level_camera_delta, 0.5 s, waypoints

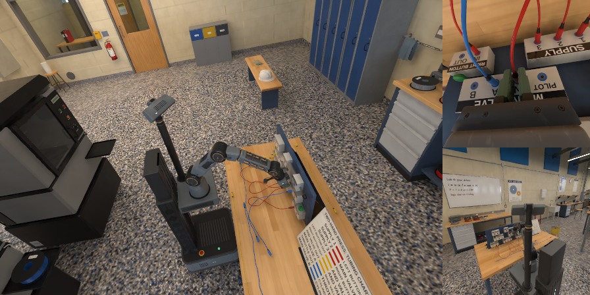R 242 1165 913, 40 91 4, -10 0 100, 12. Base. Camera 1327, -10 65 75, 99 15 0

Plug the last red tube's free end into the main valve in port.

R500499500501500501515 B500500500
